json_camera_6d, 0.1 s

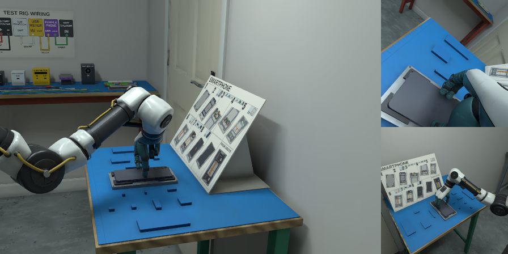R -140 123 1130, -4 96 29, -30 -29 91, 45, tips 15 16 124, 24 76 125, 6 76 125, -10 40 66, -22 39 60. Base. Camera 480, 4 -96 -28
{"arm": {"position": [-0.140, 0.123, 1.130], "rotation": [-0.954, 0.051, -0.294, -0.296, -0.286, 0.911], "gripper": 0.045, "thumb": [0.015, 0.016, 0.124], "index": [0.024, 0.076, 0.125], "middle": [0.006, 0.076, 0.125], "ring": [-0.010, 0.040, 0.066], "little": [-0.022, 0.039, 0.060]}, "base": [0.000, 0.000, 0.000]}

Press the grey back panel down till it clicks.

{"arm": {"position": [-0.142, 0.135, 1.132], "rotation": [-0.954, 0.047, -0.296, -0.297, -0.283, 0.912], "gripper": 0.045, "thumb": [0.015, 0.016, 0.124], "index": [0.024, 0.076, 0.125], "middle": [0.006, 0.077, 0.125], "ring": [-0.010, 0.040, 0.065], "little": [-0.021, 0.039, 0.059]}, "base": [0.000, 0.000, 0.000]}
